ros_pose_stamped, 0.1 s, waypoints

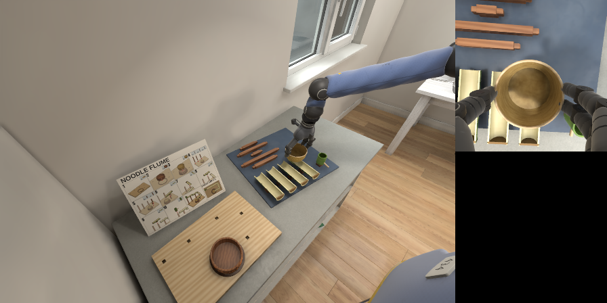R 697 -464 915, 14 -3 -99, -14 -99 1, 103, tips 0 -67 176, 15 58 178, -15 58 178. Base. Camera 279 275 1678, 59 -41 -69, -62 -78 -7
pose: {position: {x: 0.6966, y: -0.4645, z: 0.9155}, orientation: {x: 0.995, y: -0.070, z: 0.072, w: 0.010}}
gripper: {position: 0.1027}
thumb: {thumb_x: 0.0000, thumb_y: -0.0670, thumb_z: 0.1765}
index: {index_x: 0.0152, index_y: 0.0582, index_z: 0.1780}
middle: {middle_x: -0.0152, middle_y: 0.0581, middle_z: 0.1779}
base: {forward: 0.0000, left: 0.0000, turn_left: 0.000}

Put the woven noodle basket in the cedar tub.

pose: {position: {x: 0.6731, y: -0.3682, z: 0.9314}, orientation: {x: 0.998, y: -0.016, z: 0.067, w: 0.004}}
gripper: {position: 0.0889}
thumb: {thumb_x: 0.0000, thumb_y: -0.0486, thumb_z: 0.1765}
index: {index_x: 0.0152, index_y: 0.0439, index_z: 0.1773}
middle: {middle_x: -0.0152, middle_y: 0.0427, middle_z: 0.1771}
base: {forward: 0.0000, left: -0.0001, turn_left: 0.000}
